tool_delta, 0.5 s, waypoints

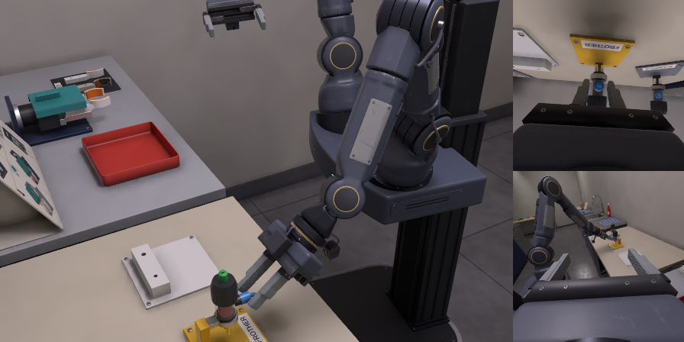R -56 445 1334, 19 14 -97, -98 6 -18, 110. L -27 699 728, -70 61 -37, 46 0 -89, 33. Camera 791, -1 53 85, 100 2 0

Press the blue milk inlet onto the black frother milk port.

R500500500 L496501489500500500500
